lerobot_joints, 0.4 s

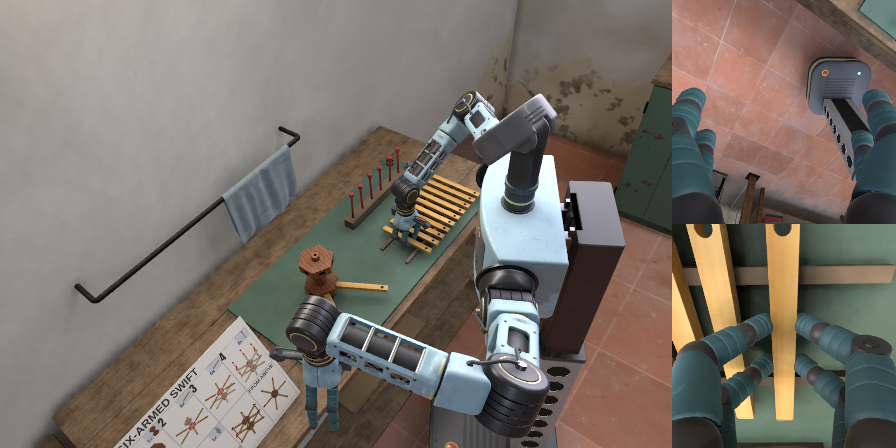R joints 49 78 -93 114 61 -56 -15, 324 -342 36, 0 0 -100, 50 87 0, 12, tips 19 -14 129, 19 14 130, -19 14 130, -19 -14 130. L joints 2 121 14 98 -57 99 -76, 390 418 482, 0 0 -100, 0 -100 0, 112, tips 19 66 131, 19 -66 131, -19 -66 131, -19 66 131. Torso joints 787. Base. Camera 199 839 1404, 20 -65 -73, -98 -17 -11
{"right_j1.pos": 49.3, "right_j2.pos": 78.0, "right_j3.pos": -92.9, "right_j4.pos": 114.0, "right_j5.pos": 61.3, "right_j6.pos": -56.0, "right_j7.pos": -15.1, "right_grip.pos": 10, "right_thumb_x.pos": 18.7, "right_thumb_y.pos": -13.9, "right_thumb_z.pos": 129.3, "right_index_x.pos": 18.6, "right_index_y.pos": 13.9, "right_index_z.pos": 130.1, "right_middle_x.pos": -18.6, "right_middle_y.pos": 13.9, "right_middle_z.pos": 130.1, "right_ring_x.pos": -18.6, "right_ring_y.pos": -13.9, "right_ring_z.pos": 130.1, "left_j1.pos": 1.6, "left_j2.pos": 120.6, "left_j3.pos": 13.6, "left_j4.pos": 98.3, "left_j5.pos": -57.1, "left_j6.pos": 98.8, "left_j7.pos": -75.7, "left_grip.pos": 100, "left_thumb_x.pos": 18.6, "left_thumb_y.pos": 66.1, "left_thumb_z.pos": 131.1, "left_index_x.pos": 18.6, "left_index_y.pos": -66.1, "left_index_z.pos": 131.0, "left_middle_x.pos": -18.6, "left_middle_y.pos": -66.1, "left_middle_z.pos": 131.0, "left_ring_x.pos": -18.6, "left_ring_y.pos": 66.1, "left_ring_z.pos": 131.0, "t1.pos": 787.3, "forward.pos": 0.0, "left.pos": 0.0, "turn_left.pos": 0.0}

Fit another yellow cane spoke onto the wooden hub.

{"right_j1.pos": 54.5, "right_j2.pos": 76.5, "right_j3.pos": -91.9, "right_j4.pos": 114.9, "right_j5.pos": 65.0, "right_j6.pos": -61.5, "right_j7.pos": -26.1, "right_grip.pos": 0, "right_thumb_x.pos": 18.7, "right_thumb_y.pos": 7.5, "right_thumb_z.pos": 118.7, "right_index_x.pos": 18.6, "right_index_y.pos": -19.1, "right_index_z.pos": 109.1, "right_middle_x.pos": -18.6, "right_middle_y.pos": -19.1, "right_middle_z.pos": 110.1, "right_ring_x.pos": -18.6, "right_ring_y.pos": 18.6, "right_ring_z.pos": 109.9, "left_j1.pos": 1.5, "left_j2.pos": 120.7, "left_j3.pos": 13.7, "left_j4.pos": 98.2, "left_j5.pos": -57.1, "left_j6.pos": 98.8, "left_j7.pos": -75.7, "left_grip.pos": 100, "left_thumb_x.pos": 18.6, "left_thumb_y.pos": 66.1, "left_thumb_z.pos": 131.0, "left_index_x.pos": 18.6, "left_index_y.pos": -66.1, "left_index_z.pos": 131.0, "left_middle_x.pos": -18.6, "left_middle_y.pos": -66.1, "left_middle_z.pos": 131.0, "left_ring_x.pos": -18.6, "left_ring_y.pos": 66.1, "left_ring_z.pos": 131.0, "t1.pos": 787.2, "forward.pos": 0.0, "left.pos": 0.0, "turn_left.pos": 0.0}
